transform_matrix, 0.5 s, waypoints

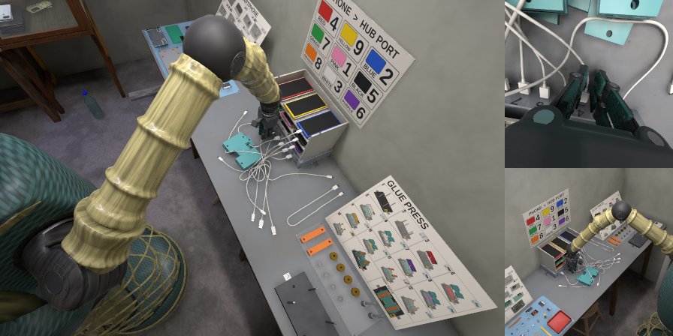R 828 -218 34, 6 -4 -100, 49 87 -1, 15. Base. Camera 191 -501 943, 44 21 -87, 59 -80 10
matrix: -0.870 0.489 0.058 0.828 0.487 0.872 -0.038 -0.218 -0.069 -0.005 -0.998 0.034; gripper: 0.015
base: 0.000 0.000 0.000

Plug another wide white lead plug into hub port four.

matrix: -0.870 0.489 0.058 0.836 0.488 0.872 -0.038 -0.223 -0.069 -0.005 -0.998 0.034; gripper: 0.000
